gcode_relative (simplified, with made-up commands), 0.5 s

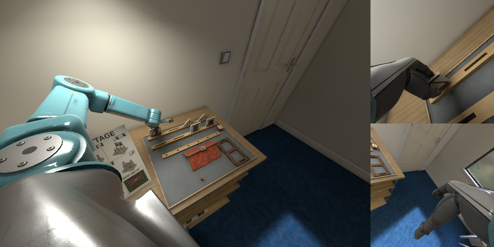R 429 -200 308, 0 0 -100, 100 0 0, 96, tips 15 -12 123, 21 106 124, 4 106 125. L 389 571 66, 1 4 -100, -33 -94 -4, 22, tips 15 -28 125, 21 -66 125, 4 -66 125. Base. Head 43 41. Camera 108 57 618, 55 51 -66, 68 -73 0

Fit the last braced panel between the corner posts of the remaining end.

T2 G91 G1 X0.3 Y-0.3 Z-1.0 A0.0 B0.0 C0.0 S10.8
T2 M100 (thumb) 0.2 -5.9 0.0
T2 M100 (index) -0.5 5.8 -0.5
T2 M100 (middle) 0.0 5.0 0.0
